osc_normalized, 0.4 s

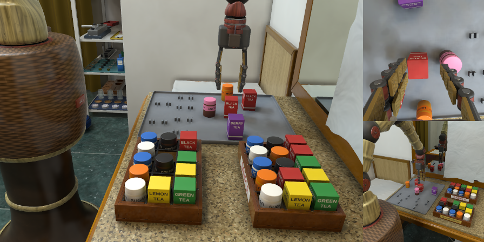R 676 82 124, 0 0 -100, -100 -5 0, 55. Base. Camera 658 -889 459, -12 89 -44, 99 15 2

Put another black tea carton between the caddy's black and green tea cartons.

[0.054, 0.103, -0.068, -0.004, 0.007, -0.009, 0.17, 0.000, 0.000, 0.000]
